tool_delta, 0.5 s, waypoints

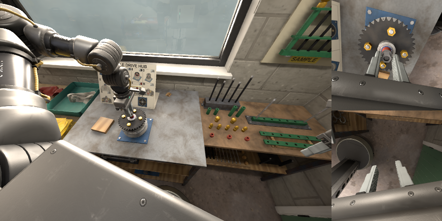R 478 354 136, 0 100 0, 98 0 18, 39. L -185 437 370, 0 100 0, -13 0 -99, 25. Base. Head 22 49. Camera 605, 0 75 66, 100 0 0

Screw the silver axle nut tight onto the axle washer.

R500500500 L500500500500500418475 B500500500
